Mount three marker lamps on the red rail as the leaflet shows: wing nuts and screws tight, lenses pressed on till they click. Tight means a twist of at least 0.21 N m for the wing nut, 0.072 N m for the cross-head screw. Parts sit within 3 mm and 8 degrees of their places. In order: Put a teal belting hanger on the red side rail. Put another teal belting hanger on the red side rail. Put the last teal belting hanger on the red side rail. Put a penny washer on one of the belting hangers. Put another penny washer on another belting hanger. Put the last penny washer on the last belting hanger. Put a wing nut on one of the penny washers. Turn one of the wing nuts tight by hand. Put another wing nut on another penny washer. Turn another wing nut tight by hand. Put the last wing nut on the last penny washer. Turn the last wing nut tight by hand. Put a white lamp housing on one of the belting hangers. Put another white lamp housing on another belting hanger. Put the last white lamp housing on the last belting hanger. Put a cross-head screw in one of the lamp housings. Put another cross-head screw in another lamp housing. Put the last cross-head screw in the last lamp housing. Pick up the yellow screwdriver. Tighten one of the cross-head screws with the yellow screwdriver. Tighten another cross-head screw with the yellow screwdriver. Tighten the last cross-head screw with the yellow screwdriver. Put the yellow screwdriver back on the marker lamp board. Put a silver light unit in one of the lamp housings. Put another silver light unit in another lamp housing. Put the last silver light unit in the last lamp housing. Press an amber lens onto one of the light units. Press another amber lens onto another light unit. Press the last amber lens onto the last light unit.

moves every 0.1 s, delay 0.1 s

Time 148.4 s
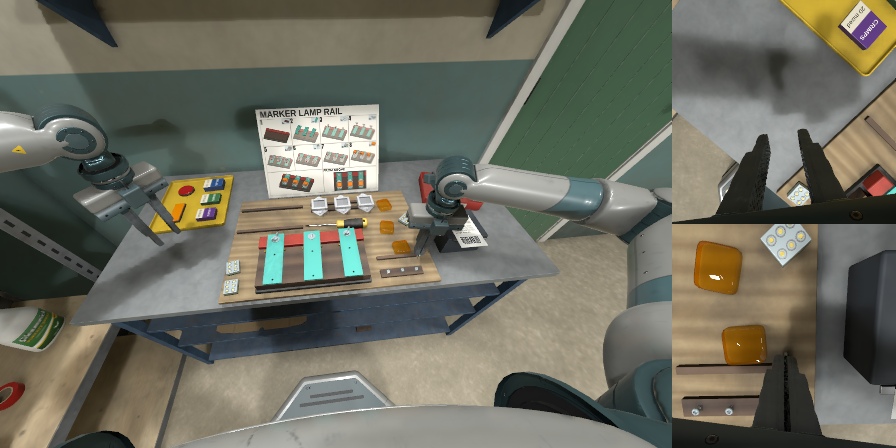C548 R560639345500600500600500494001e638569312 L395610337500600500553500585033e342530272

R499467499e500484504
R494454500501496500500e496478509
R487452500500489500500e490479515
R477464501500472500500e480484523
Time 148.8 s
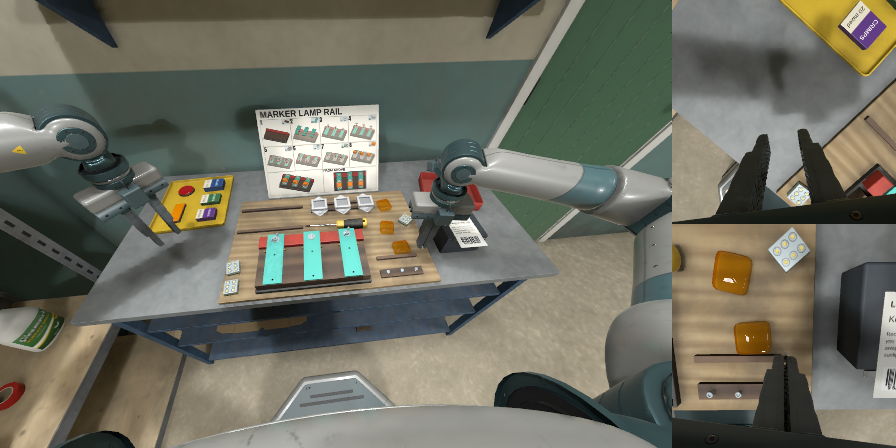C548 R559627345500600501600500497001e638565313 L395610337500600500553500585033e342530272

R468479502499456499500
R461492503500445499500
R457497504500442500500
R455499504500442500500
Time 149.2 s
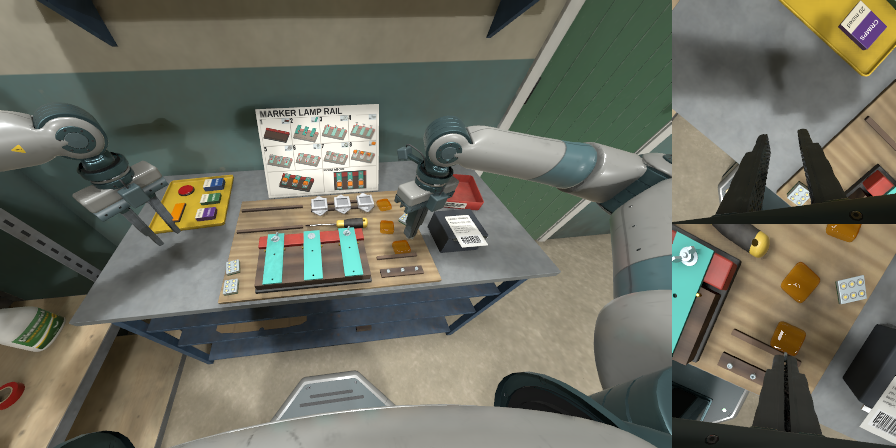C548 R547619347500600500586500550001e630560322 L395610337500600500553500585033e343530272

R455499504500442500500
R455499504500442500500
R455499503501442501500e458498525
R455499503501441501500
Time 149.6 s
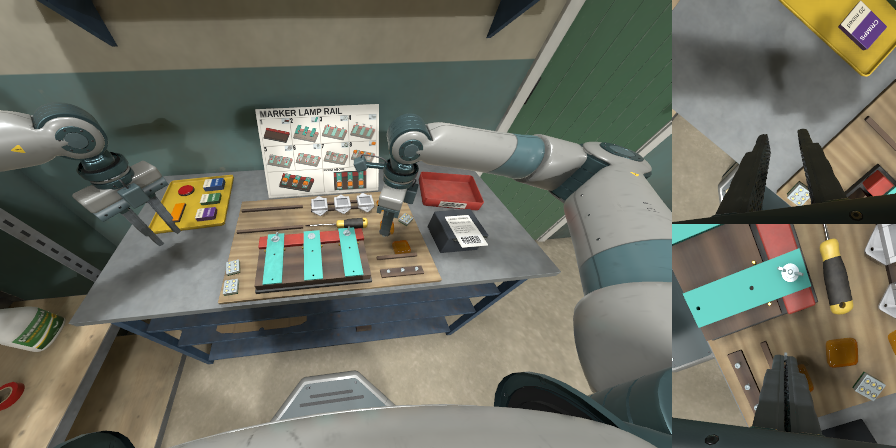C548 R528619348501600500521500598001e611561336 L395610337500600500553500585033e343530271

R455499504501441501500
R456500504500441500500
R456500504500442500500
R455499504500442500500
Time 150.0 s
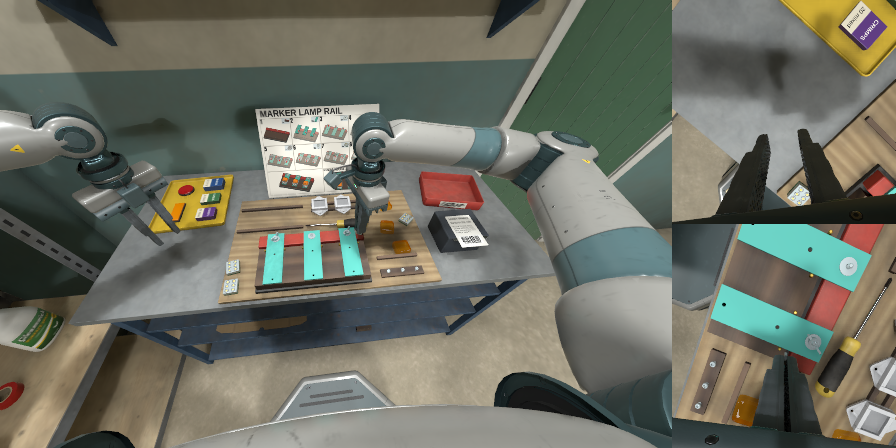C548 R514619350501600500456501590001e600561341 L395610337500600500553500585033e343530271

R455499504501442501500
R455499504501441501500
R456499504501441501500e456494510
R457499503500442501500
